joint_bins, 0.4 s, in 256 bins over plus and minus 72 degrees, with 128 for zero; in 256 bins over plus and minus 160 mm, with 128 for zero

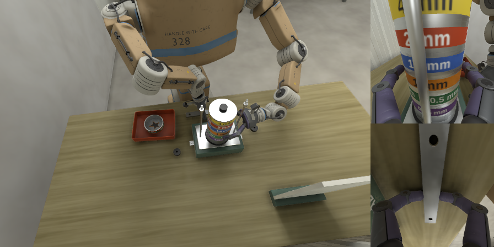R joints 88 -8 -124 105 -46 -18 27, 248 3 -2, 3 22 -98, -99 15 0, 24, tips 0 -22 129, 0 19 129. L joints 51 27 -68 68 -33 48 124, 421 8 167, -5 -100 0, -100 5 0, 110, tips 0 65 146, 0 -62 147. Torso joints 466. Base. Camera 720 -190 774, -49 8 -87, 27 96 -6

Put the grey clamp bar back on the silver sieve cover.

132 129 131 132 125 129 131 17 128 131 128 128 125 128 128 133 128 128 126 132 127 220 128 127 128 128 129 128 128 128 128 128
